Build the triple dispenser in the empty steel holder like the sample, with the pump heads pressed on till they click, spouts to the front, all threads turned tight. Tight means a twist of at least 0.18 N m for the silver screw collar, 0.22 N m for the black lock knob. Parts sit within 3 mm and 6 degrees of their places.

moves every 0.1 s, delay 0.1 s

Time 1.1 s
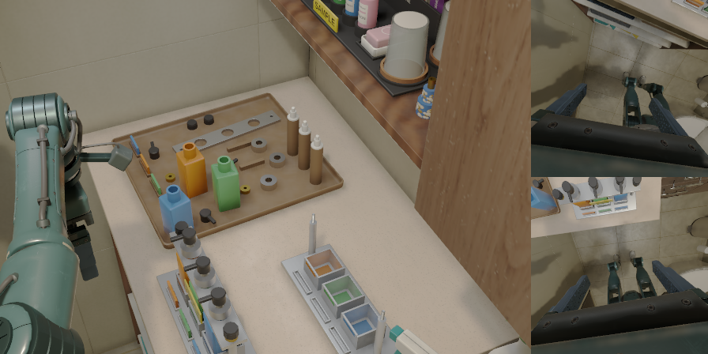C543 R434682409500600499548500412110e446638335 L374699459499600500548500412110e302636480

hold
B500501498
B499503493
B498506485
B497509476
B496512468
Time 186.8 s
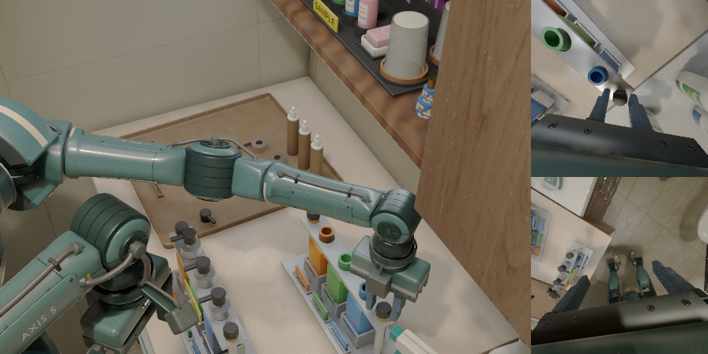C543 R463682365499600500461500408110e413638309 L546735419500600499583500445033e479685451

hold
hold
L499500500500503500500
L499500500500516500500
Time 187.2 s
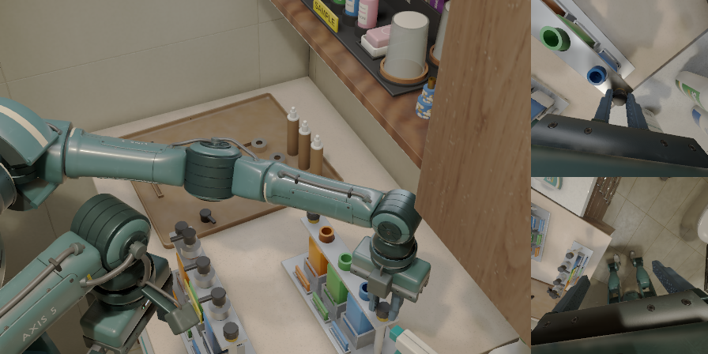C543 R463682364499600500461500408110e413638309 L547735419500600499583500445024e479685451

L499500501500531500490
L499500501500544500500
L499500501500552500500
L499500501500556500500
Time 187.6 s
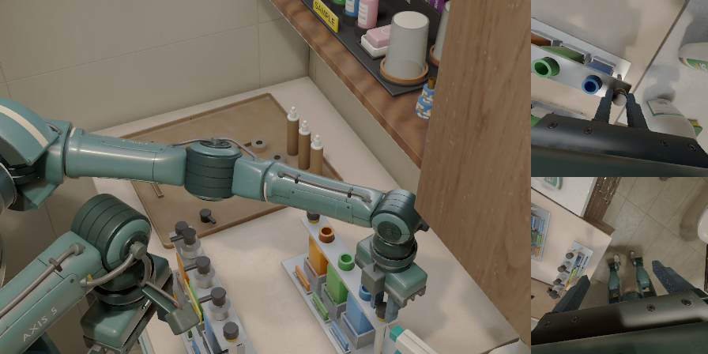C543 R463682364499600500461500408110e413638309 L547735419500600499549499413024e479685452

L499500501500557500500
L499500501500557500500e502495501
L499500501500557500500
L499500501500556500500
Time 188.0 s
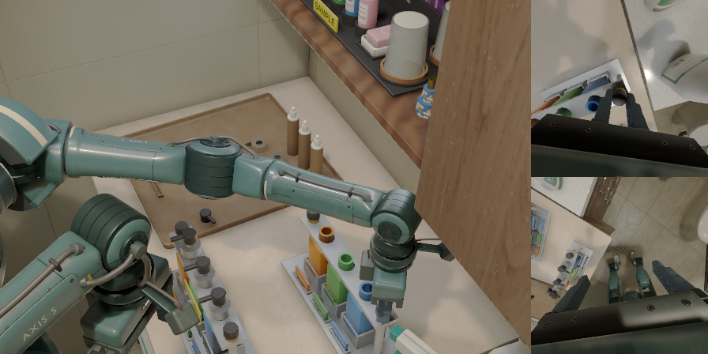C543 R463682364499600500461500408110e413638309 L547735419500600499471499404024e479684452

L499500501501556500500
L499500501501558500500
L500500501500558500500
L500500501500559500490
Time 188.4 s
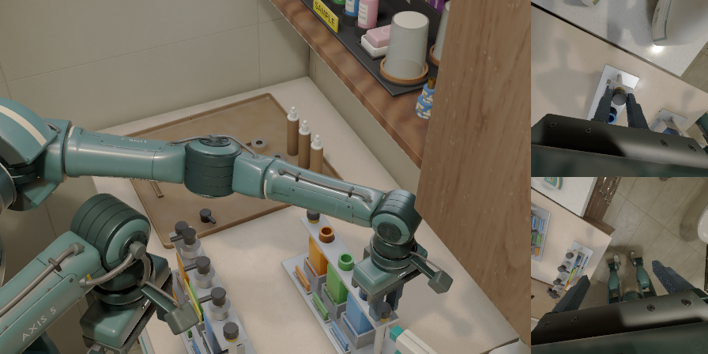C543 R463682364499600500461500408110e413638309 L546735419499600500412499452025e479684452

L500500500500559500500
L500500500500557500500
L500500499500557500500
L500500499500558500500e499495502
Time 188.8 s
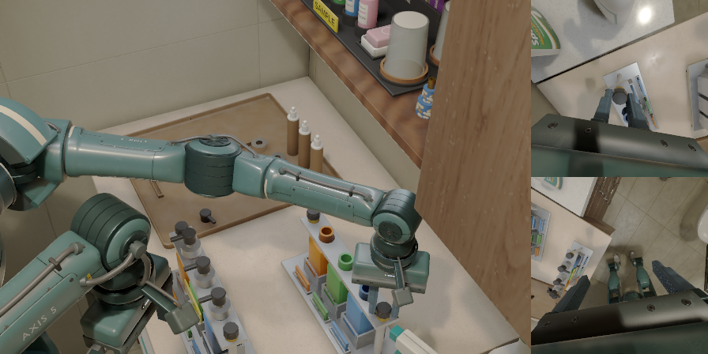C543 R463682365499600500461500408110e413638309 L547735419499600500404499529025e479683451

L499500500500559500500
L500500501500557500500
L500501500500557500500
L499501500500557500500
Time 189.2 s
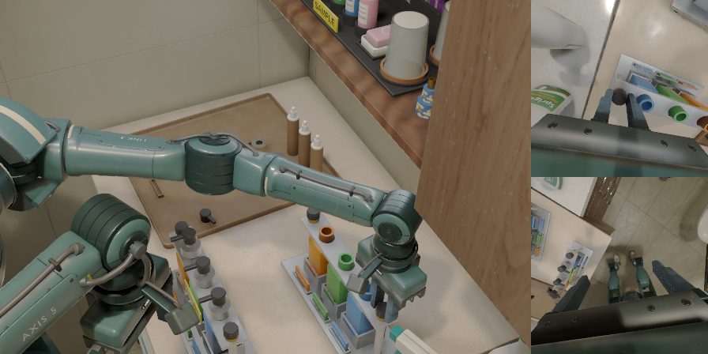C543 R463682364499600500461500408110e413638309 L547735419499600500455500589025e479682452

L499501501500555500500
L500500501500542500500
L501500501500527500500
L500500501500515500500
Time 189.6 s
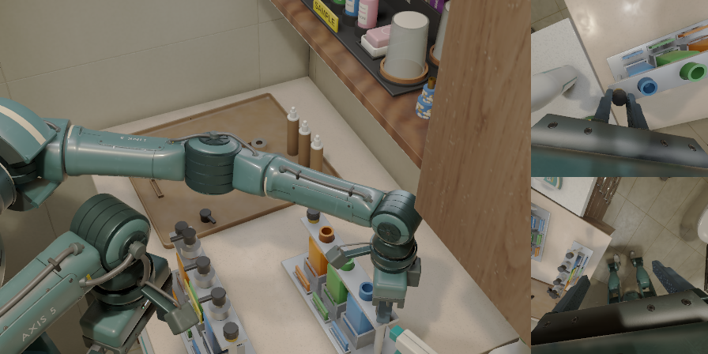C543 R463682364499600500461500408110e413638309 L546735419499600500519500598024e479682452

hold
L500500501
hold
hold
L500500501500501500510
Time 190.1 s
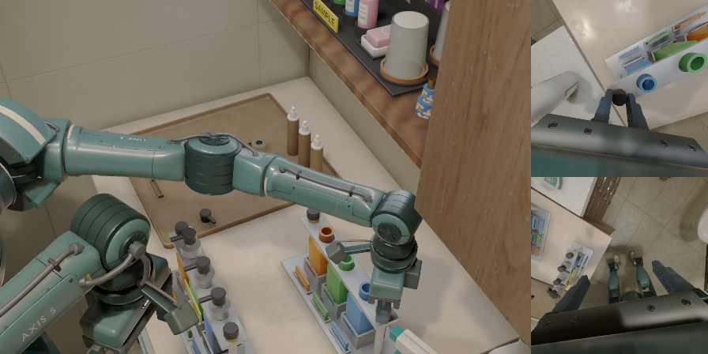C543 R463682364499600500461500408110e413638309 L546735419499600500526501597024e479682452

L500500501500501500509
hold
hold
L500500499500498500500
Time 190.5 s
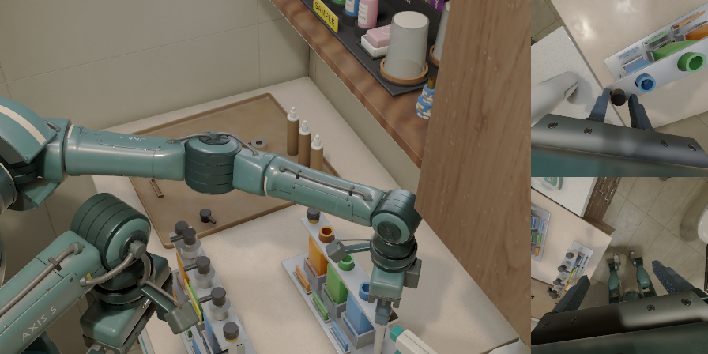C543 R463682365499600500461500408110e413638309 L546735419499600500527501596033e479682452

L500500499500485500500
L500500500500469500500
L500500500500457500500
L500500500500451500500
